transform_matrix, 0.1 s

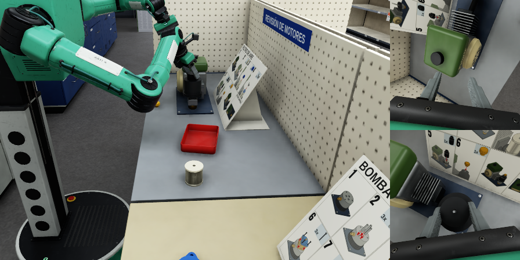R 607 119 175, 42 30 -85, 57 -82 -1, 50. L 533 339 267, 42 9 -90, -90 -8 -43, 52. Base. Camera 526 -1236 614, 6 88 -47, 100 -7 1
right matrix: 0.705 0.568 0.425 0.607 0.483 -0.823 0.299 0.119 0.520 -0.006 -0.854 0.175; gripper: 0.050
left matrix: 0.108 -0.899 0.424 0.533 -0.993 -0.078 0.088 0.339 -0.046 -0.430 -0.901 0.267; gripper: 0.052
base: 0.000 0.000 0.000

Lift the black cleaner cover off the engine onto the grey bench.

right matrix: 0.705 0.568 0.424 0.608 0.483 -0.823 0.299 0.119 0.519 -0.006 -0.855 0.184; gripper: 0.041
